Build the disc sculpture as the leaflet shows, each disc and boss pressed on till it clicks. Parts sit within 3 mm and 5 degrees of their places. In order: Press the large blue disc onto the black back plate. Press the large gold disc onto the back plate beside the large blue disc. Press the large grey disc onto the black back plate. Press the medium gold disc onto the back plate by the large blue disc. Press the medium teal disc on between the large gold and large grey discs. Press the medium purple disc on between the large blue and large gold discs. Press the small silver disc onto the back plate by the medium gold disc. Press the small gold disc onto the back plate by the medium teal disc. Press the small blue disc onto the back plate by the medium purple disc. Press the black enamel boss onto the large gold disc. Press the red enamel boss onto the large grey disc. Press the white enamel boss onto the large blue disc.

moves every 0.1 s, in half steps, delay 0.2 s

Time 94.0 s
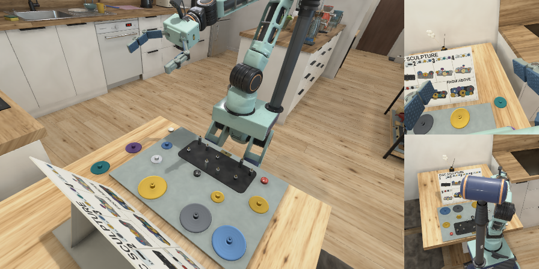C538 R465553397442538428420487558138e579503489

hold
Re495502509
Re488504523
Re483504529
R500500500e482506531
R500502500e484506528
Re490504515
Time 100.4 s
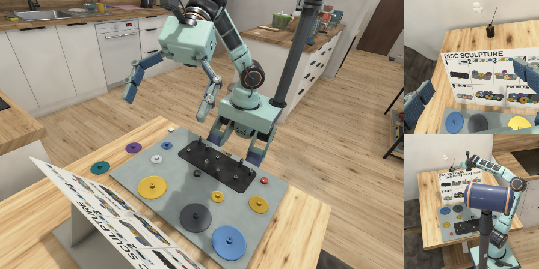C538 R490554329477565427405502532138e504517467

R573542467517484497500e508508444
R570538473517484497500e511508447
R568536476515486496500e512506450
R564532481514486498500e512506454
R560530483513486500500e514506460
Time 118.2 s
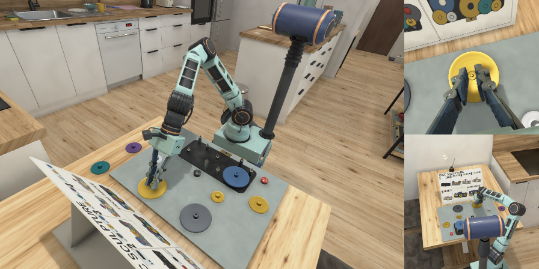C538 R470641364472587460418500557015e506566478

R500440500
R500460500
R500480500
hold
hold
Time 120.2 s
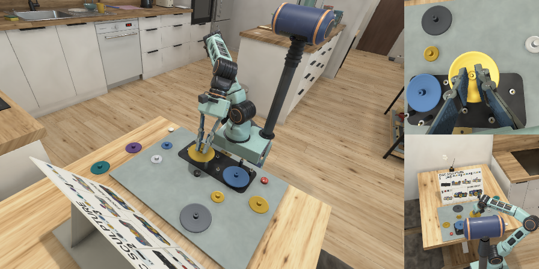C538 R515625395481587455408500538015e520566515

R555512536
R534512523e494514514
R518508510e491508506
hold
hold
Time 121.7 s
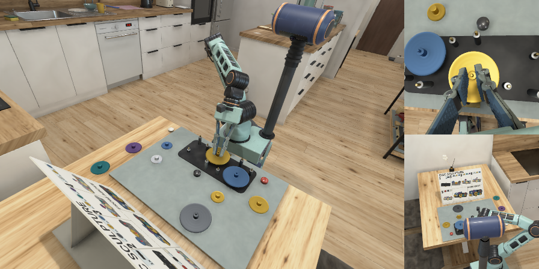C538 R528639404483587454406500534015e521569522

hold
hold
R499506499
R499500499
R499498499
hold
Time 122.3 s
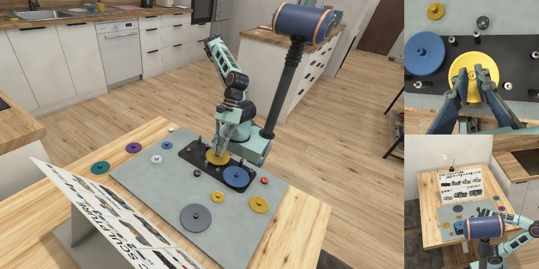C538 R528640404483587454406500534015e520570522

hold
R499498499500500500515
R499498499500500500512
hold
R501500501
hold
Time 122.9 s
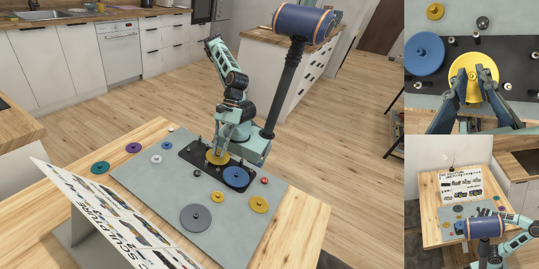C538 R528639404483588455406500534027e520569521

R500500500
hold
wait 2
R500486500
R499468496
R493450482
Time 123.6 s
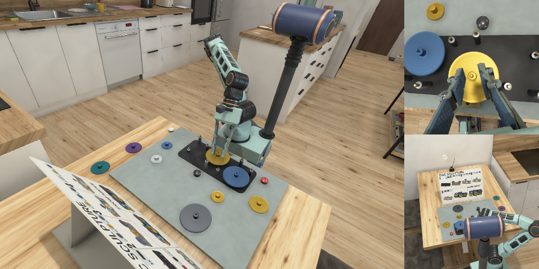C538 R528639404483588455406500534027e520570521

R488442459500498500507
R479452436e498470443
R472468418499498501500e499464428
R469482409
R471490408497498500500
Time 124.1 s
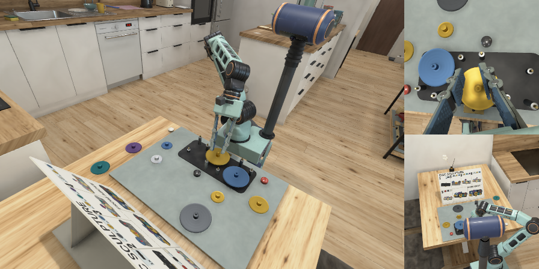C538 R524626393484588455406500533034e520563509

R470496406496496501500
R468500405
R469500406497498503500e505484414
R469502406497498503500e496494414
R468508408497496500500e486502415
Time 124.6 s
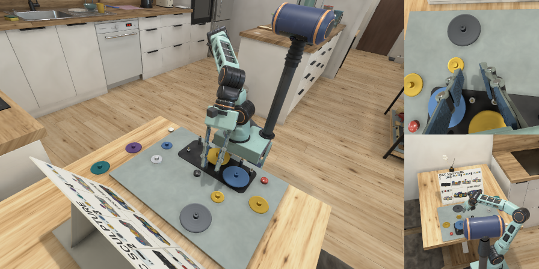C538 R516624365485587454405500530034e523555485

R471512408e476514416
R472522415496498501500
R478532426
R483538452
R492534477
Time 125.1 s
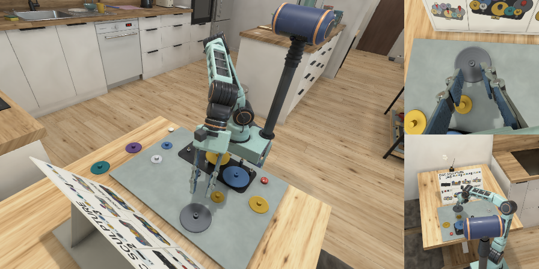C538 R509628343486587453404500528034e516560462

R497520494499500501500
hold
hold
R500500500
R500502500
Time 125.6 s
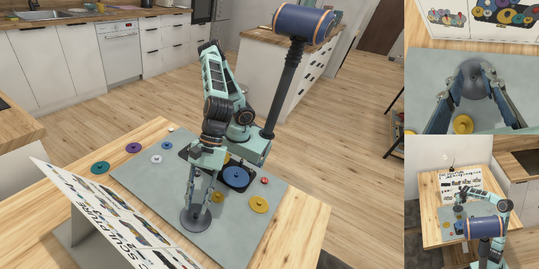C538 R508633338486587452404500528034e514562459

R503512500
R503524500
R503534500
R501538501
R501534501
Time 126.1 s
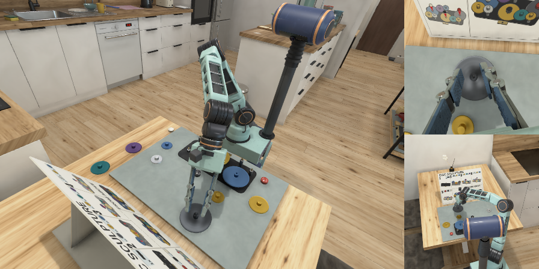C538 R508638338486586452404500528034e514562459

R503524500
R500512500
hold
hold
R500500500500500500466
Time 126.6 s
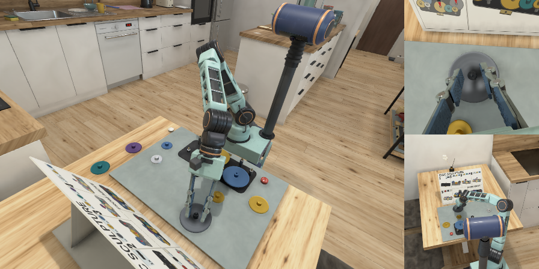C538 R508643339486586452404500528034e513563458

hold
hold
hold
hold
hold
hold
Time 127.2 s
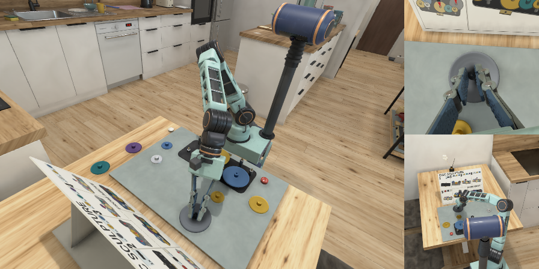C538 R508643339486586452404500528015e513563458

hold
R500486500e507494501
R500468500e510492504
R500444500e508492509
R500432500e510492510
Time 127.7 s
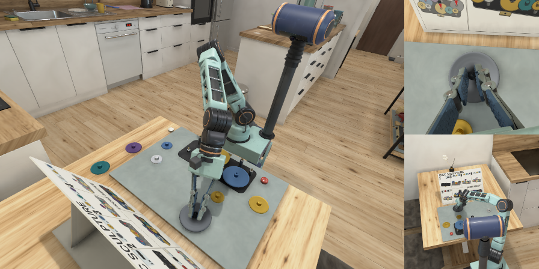C538 R508640339486586452404500528014e514562459

R500442500e508492506
R500460500
R500480500
hold
hold
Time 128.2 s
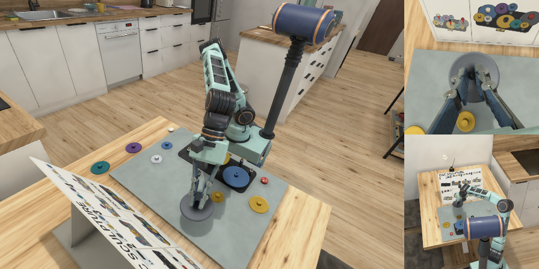C538 R508627339486587452404500528014e515560460

hold
R499490510
R497484525
R491486557500504500500
R488492582500508500500
R487494597500512500500
